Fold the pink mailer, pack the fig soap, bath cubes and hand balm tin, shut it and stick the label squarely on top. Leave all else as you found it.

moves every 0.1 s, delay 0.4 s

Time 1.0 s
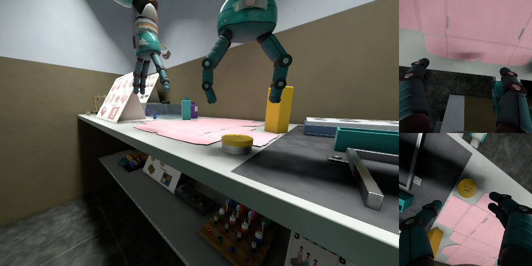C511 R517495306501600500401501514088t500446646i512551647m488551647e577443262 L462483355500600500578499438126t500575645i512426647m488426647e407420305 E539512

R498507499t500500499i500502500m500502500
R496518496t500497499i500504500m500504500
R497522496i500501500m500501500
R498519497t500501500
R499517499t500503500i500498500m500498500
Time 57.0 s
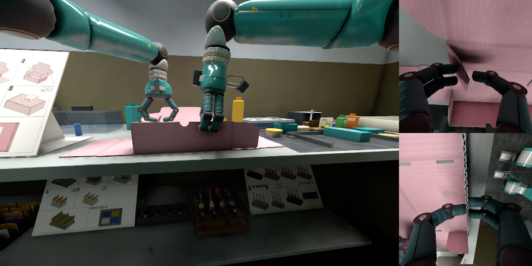C511 R503513324486599499515501401000t500494625i512510629m488510628e582464302 L467514365502599490599500516022t500519626i512480628m488480627e431459305 E500512

L503508502t500496499i500506500m500505500
Lt500495499i500505500m500505499
Lt500495499i500505500m500505499
Lt500495499i500505500m500505499
Lt500495499i500505500m500505500
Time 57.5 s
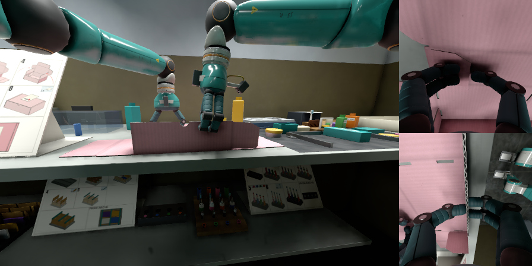C511 R503513324486599499515501401000t500494625i512510629m488510629e582464302 L472523368504600495599497516014t500516626i512485627m488484628e433464305 E500512

L499499500
L497494499t500500501i500499502m500499502
L495488499t500506503i500493503m500493503
L495486499t500508503i500490503m500491503
L496486500t500507503
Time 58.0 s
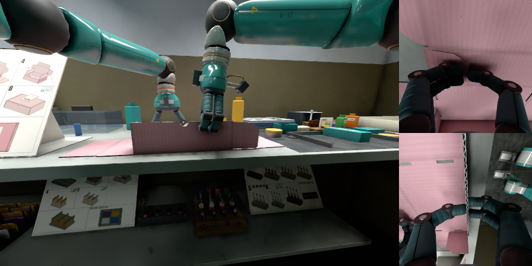C511 R503513324486599499515501401000t500494625i512510629m488510629e582464302 L472523368504600495599496516002t500511626i512492627m488491627e433464305 E500512

L496487499t500504501i500494502m500496501
L494490499
L493494498i500497501
L493496498i500500501
L493497498i500501500
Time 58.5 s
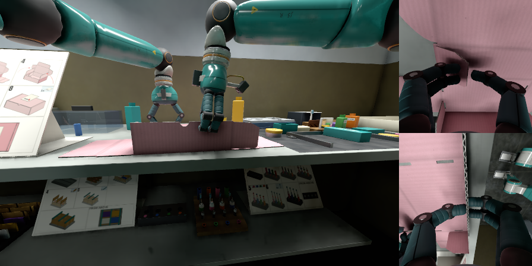C511 R503513324486599499515501401000t500494625i512510629m488510629e582464302 L470516367504600495599496516019t500519630i512482630m488483630e430460305 E500512

L491498498499500501500t500496500i500505500m500503500
L488498497497501502500t500497499i500502499m500502499
L484499496495501503500t500492496i500506497m500506497
L480500494493501505500t500488493i500509495m500510495
L480500494493501505500t500488494i500510495m500510496
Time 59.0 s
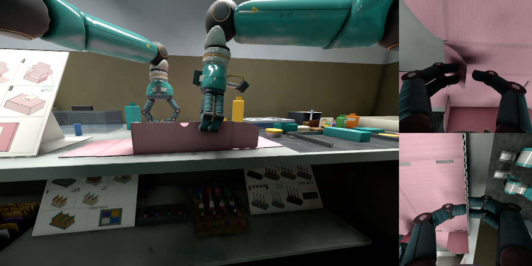C511 R503513324486599499515501401000t500494625i512510629m488510629e582464302 L466513366504600495599497516019t500519629i512482631m488483631e426459304 E500512

Lt500504504i500499503m500498503
L497500500m500494504
Lt500509506i500495504m500494504
Lt500497502i500504501m500503501
Ri500490497m500491496 Lt500494500
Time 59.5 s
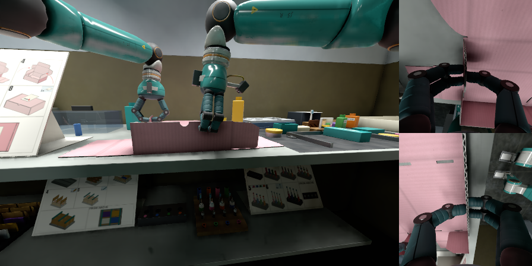C511 R503513324486599499515501401000t500494625i512510629m488510629e582464302 L457512363497599486599505514001t500508625i512490628m488491628e426458304 E500512

Lt500493499i500506499m500506499
Lt500495499i500506499m500506499
Lt500501500i500501500m500505500
Lt500498498i500503498m500502499
Lt500492494i500507495m500506496
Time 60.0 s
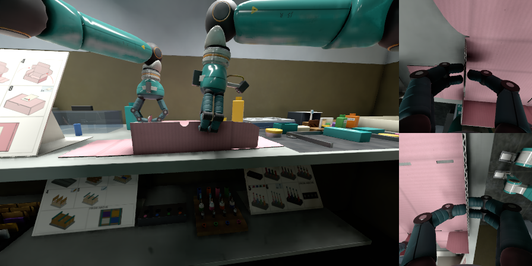C511 R503513324486599499515501401000t500494625i512510629m488510629e582464302 L457512363497599486599505514002t500510630i512491631m488490631e426458304 E500512

Lt500486490i500511493m500509493
Li500511493
Lt500487491i500512494m500511494
hold
Lt500488492i500511494m500510494
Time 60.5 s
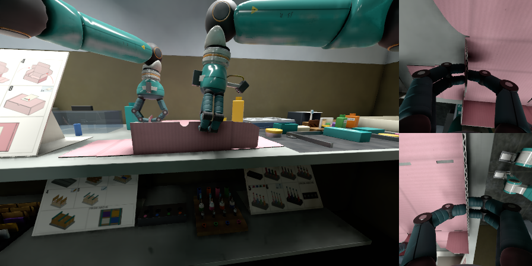C511 R503513324486599499515501401000t500494625i512510629m488510629e582464302 L457513363497599486599505514000t500508629i512493630m488493630e426458304 E500512

Rt500509494i500492498m500493498 L501500497506500500500t500490493i500509495m500509495
Rt500508495i500493498m500494498 L501499492512500499500t500491494m500508495
Rt500507495i500494498m500495498 L501498488517501499500i500508496m500507496
Rt500507496i500495499m500495499 L502499486520501500500t500492495i500507496
Rt500506496m500496499 L503500483521500500500m500506496
L503503481524500502500t500493496i500507497
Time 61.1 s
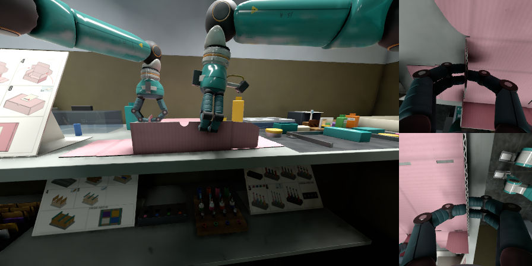C511 R503513324486599499515501401000t500494625i512510630m488510629e582464302 L457512361497600495599504515000t500508629i512493630m488493630e418457302 E500512

L503505480526501503500i500506497
Rt500505497 L503508480527501504500
L503510481527501504500
R500506501 L503512484526501504500
Rm500496499 L503512488524501503500i500506498
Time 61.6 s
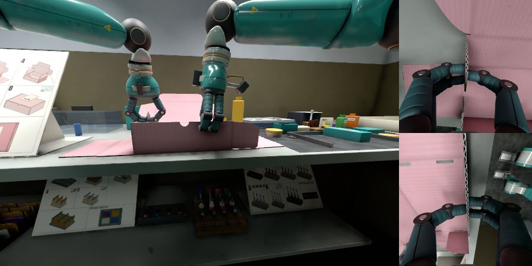C511 R503513324486599499515501401000t500494625i512510630m488510629e582464302 L457511354494592538599501515000t500508629i512493630m488493630e398455292 E500512

L502510491519501502500
L501509494514500502500e503511503
L501508497509500502500
Rt500503498i500496499m500497499 L501507498506500502500
R500505500t500501500i500499500m500499500 L501508499505500502500
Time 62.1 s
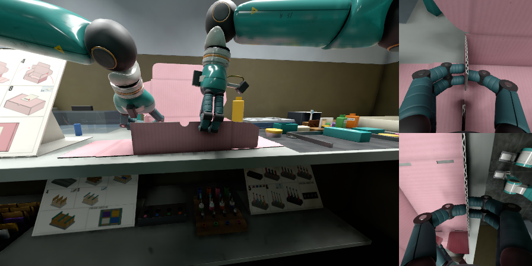C511 R503513325486599499515501401000t500494625i512510630m488510629e582464302 L458514348489565576599499515000t500508629i512492630m488493630e393461289 E500512

R500503500t500499500i500501500m500501500 L501508500504501501500
R500501500t500498500i500502500m500502500
R500497500t500497500i500503500m500504500
R502484500t500496501i500504500m500505500
R506472502t500485502i500512500m500512500
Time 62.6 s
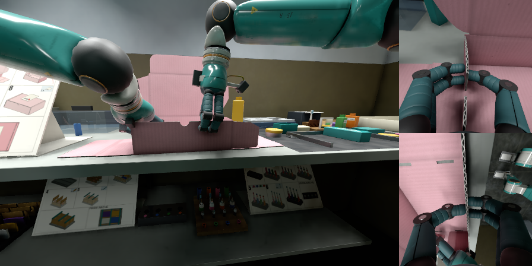C511 R503512325486599499515501401000t500494625i512511630m488511629e582464302 L459515347488554583599499515000t500508629i512492631m488493630e394463290 E500512

R516474511502500503500t500478504i500517500m500518501
R528485520504500506500t500482503i500515500m500514501
R539495527506499508500t500489502
R544501532508499509500t500495501
R545504534509499509500t500497501
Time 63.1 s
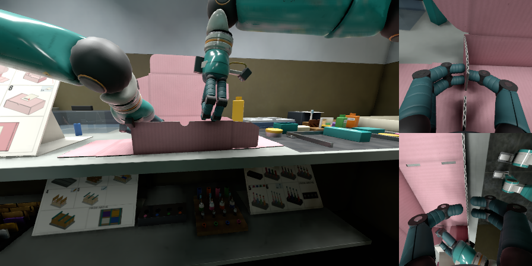C511 R506503326484599500515502401025t500480627i512522630m488523630e584460301 L459515347489555583599499514000t500508629i512492631m488493630e394463290 E500512

R543504532509499509500
R538503528507499508500
R530503522506500506500
R517502513
R505501504501500501500
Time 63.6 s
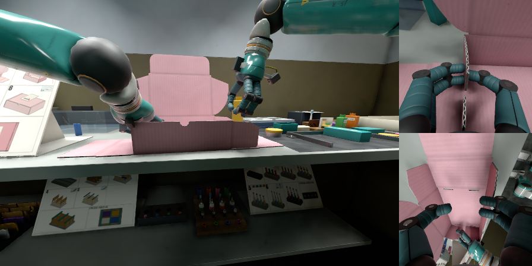C511 R528503343468594513515518403046t500468630i512531630m488530630e605463291 L459515347489555583599499514000t500508629i512492631m488493630e393463290 E500512

hold
hold
hold
hold
hold
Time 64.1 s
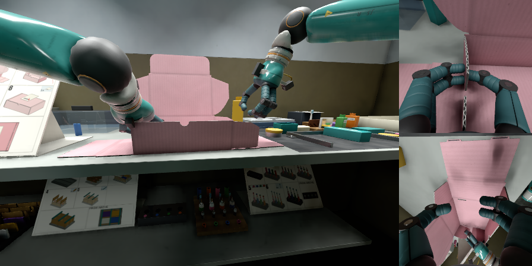C511 R536503349463591518514524404046t500467630i512531630m488531630e610465287 L459515347489555583599499514000t500508629i512492630m488493630e393463290 E500512

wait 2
L499509499501500502500
L498510498500499501500
L498510498499499501500
R499501503 L498510498499500501500
R496504518500500501500e489500509 L498510498500500501500
R494507534500499502500 L498510498500500501500
R493509540500499502500 L499510499500500502500
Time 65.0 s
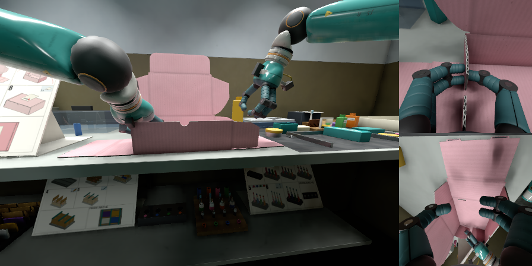C511 R536503349463591518514524404046t500467630i512531630m488531630e610465287 L458516346488557581599499515000t500508629i512493630m488493630e393463290 E500512

R493510536501500501500 L499509499
R490515522504500499500
R488519508507501497500
R489520498508500496500
R491516492508498495500
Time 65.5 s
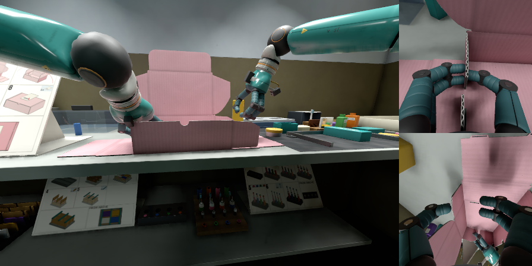C511 R533507364460590517515525404046t500467630i512531630m488531630e599467295 L458516346488560579599499515000t500508629i512493630m488493630e393462290 E500512

R497510484506494492500
R502505477504489490500
R503502476503484488500t500501499
R502502478502480487500
R499501482502477487500
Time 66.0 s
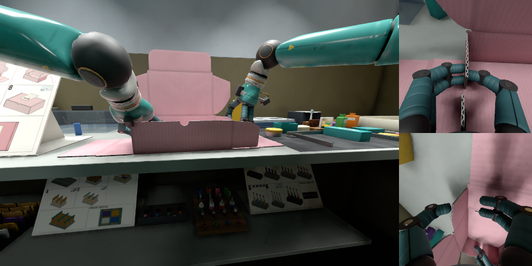C511 R528515363467591527521535409046t500467630i512531630m488531630e600470294 L458516346488560579599499515000t500508629i512493630m488493630e393462290 E500512

R496502484501474487500
R493503487501475488500
R490503490501480490500t500501500
R481502492500490492500
R471500493499502494500
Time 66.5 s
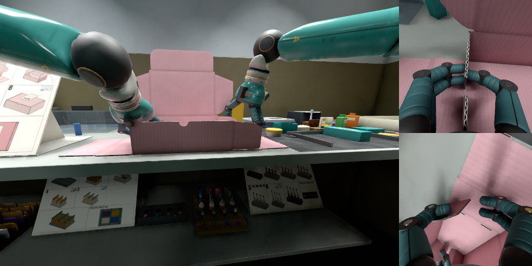C511 R529516351480595522562530427046t500468629i512531630m488531630e600467294 L458516345489560579599499515000t500508629i512493630m488493630e393462290 E500512

R466501497499514498500
R466501502499522500500
R471502506498524501500e468498511
R476502508498521502500t500499500e473498508
R487502506499512502500
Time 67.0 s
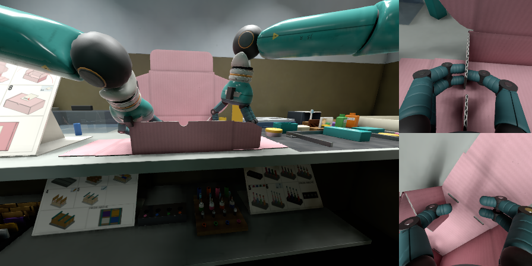C511 R518517347490597520571521433045t500469629i512531630m488531630e589466300 L458516345488560579599499515000t500508629i512493630m488493630e393462290 E500512

R496502503500504501500
R500501502t500498501
hold
Rt500497501
R504500501500497500500
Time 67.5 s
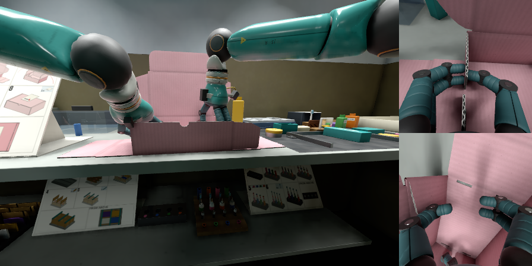C511 R508518349493598520548521415044t500470629i512531630m488531630e578466303 L458516345488559580599499515000t500508629i512493630m488493630e393463290 E500512

R514499497501489499500 L499509500501500501500
R528498494501482499500
R544497494501482500500 L499509500501500501500
R552497496501490501500 L500509500
R545497497500508504500t500501500 L500509500501500502500
R534497498498524507500
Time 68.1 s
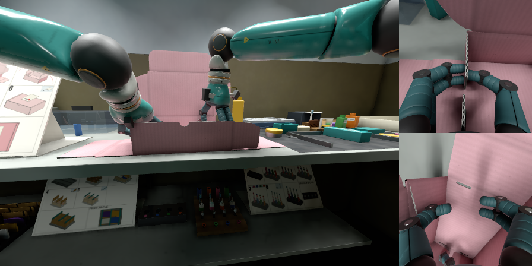C511 R512518348492598520557521420046t500467630i512531630m488531630e585466301 L458516345488560579599499515000t500508629i512493630m488493630e393463290 E500512

R527497499497531507500 L499508500501500501500
R524497494497530506500
R520498479496524503500
R517500462494518500500e519490484 L499508500
R513501447491509497500
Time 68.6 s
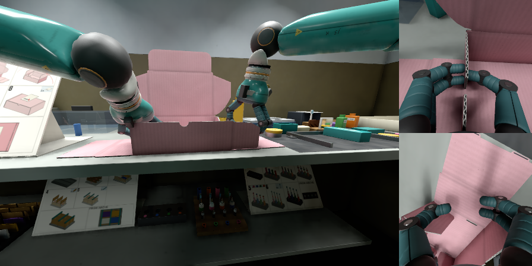C511 R535516346487597522546525415046t500467630i512531630m488531630e605465291 L458517345488561579599499515000t500508629i512493630m488493630e393463290 E500512

R509502439490503495500
R502504441491501494500
R493504454494500495500
R479505479500500498500
R471506504505501501500
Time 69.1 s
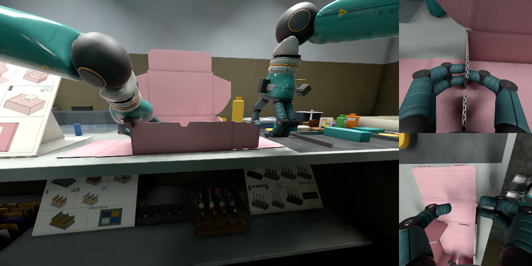C511 R544515327493599516515516402046t500468630i512531630m488531630e615461282 L458517345489561579599499515000t500508629i512493630m488493630e393463290 E500512

R474506523509504502500
R479505532512506503500e485505513
R476504532512506503500
R471503527510504503500t500502499
R466501520506500501500t500504499i500498500m500498500
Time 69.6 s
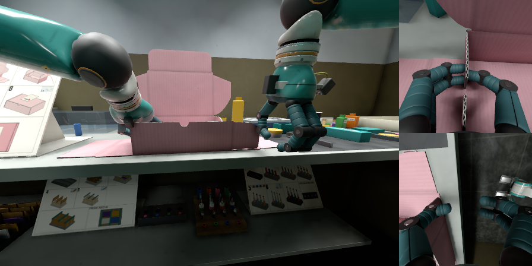C511 R536518314497599516513516402046t500468630i512531630m488531630e609464288 L458517345489561579599499515000t500508629i512493630m488493630e393463290 E500512

R467500513502496499500t500506498i500496499m500496499
R471498507497493498500t500507498i500494498m500494498
R477497501493493497500t500505499i500496499m500496499
R484497498493496498500t500505499i500495499m500495499
R489498498494498499500t500502500i500498500m500498500
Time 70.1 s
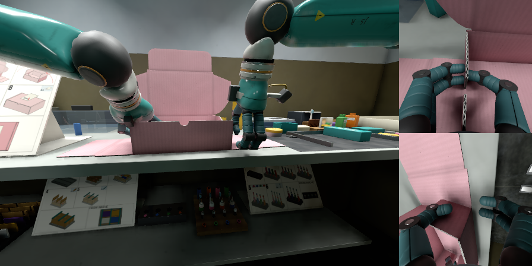C511 R521519329495595532506532405042t500471629i512530630m488530630e596466297 L458516345489561578599499515000t500508629i512493630m488493630e393462290 E500512

R492498498495499499500t500500501i500499501m500499501
R493498497495500499500t500500501
R495499497495500499500i500499500m500499500
R497500498496500499500
R497500497497500500500t500501499
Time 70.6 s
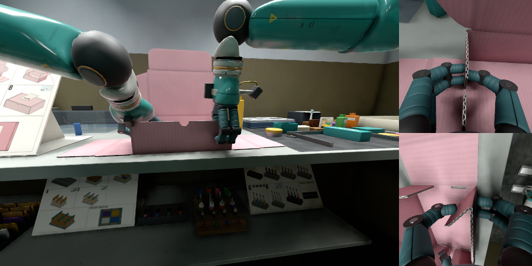C511 R512517329497598521515521403029t500478628i512524629m488524629e586466301 L458516345489561578599499515000t500508629i512493630m488493630e393462290 E500512

R497499497497500500500t500500499i500501500m500501500
R497499498496500499500t500502499i500499500m500499500
R497499498496500499500t500501500
R498500497496500499500t500503499i500497499m500497499
R498500498497500500500t500504498
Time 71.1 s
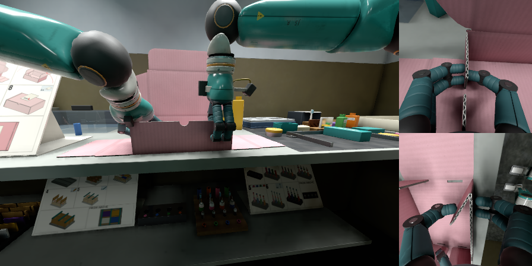C511 R509517327498599514515514402029t500477628i512524629m488524629e583466302 L458516345489561578599499515000t500508629i512493630m488493630e393462290 E500512

Rt500506498i500495499m500495499
R499500500
Rt500504500i500496500m500496500
Rt500504500i500497500m500497500
Rt500504499i500497500m500497500
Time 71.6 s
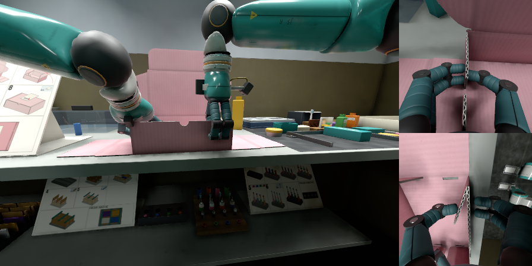C511 R508516325499600507515508401024t500480627i512521629m488521629e581466303 L458516345489561578599499515000t500508629i512493630m488493630e393462290 E500512

Rt500504499i500497500m500497500
Rt500504499i500496500m500496500
hold
Rt500502500i500498500m500498500
Rt500502500i500498500m500498500 Lt500492494i500508496m500507495
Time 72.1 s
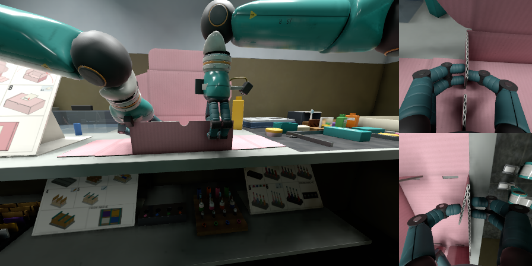C511 R508516325499600507515508401013t500486627i512516628m488516628e581466303 L458516345489561578599499515000t500508629i512493630m488493630e393462290 E500512

R502501502501500500500 Lt500487491i500511494m500511493
R503501503
R504501503502500500500t500500499i500499500m500499500 L500507500501501502500t500487491i500512494
R504501503502501500500t500499500i500501500m500501500 Lm500512493
R504501503502501500500t500497500i500502500m500502500
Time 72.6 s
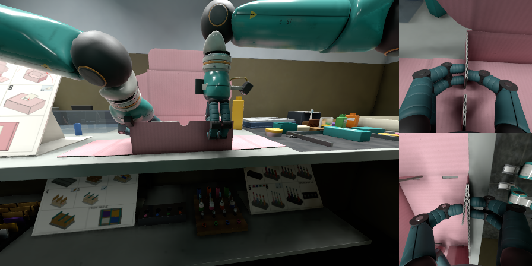C511 R508516325499600508515508401008t500489627i512514629m488514629e581466302 L458516345489561578599499515000t500508629i512493630m488493630e393462290 E500512

R504501504502500500500t500499500i500500499m500500499 L501507500
R504501503502500500500t500499500i500501499m500500499 L501507500501501501500
R504501503t500496501i500504499m500503499
R505501504501500501500t500488502i500510501m500509501
R507501504501500501500t500489503i500507501m500507501
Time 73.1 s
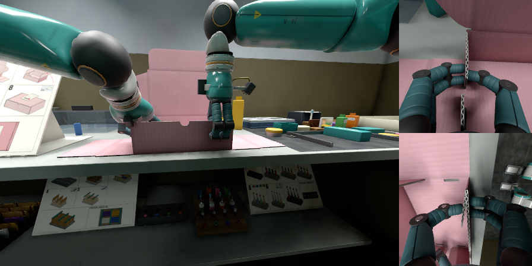C511 R510516326498599511514511402012t500487627i512516629m488516629e583465302 L458516345489561578599499515000t500508629i512493630m488493630e393462290 E500512

R509501504t500485502i500508501m500512501
R509501505i500502501m500505501
R511500504t500489500i500507501m500507501e510495496
R516497502t500497500
R528492498m500503500
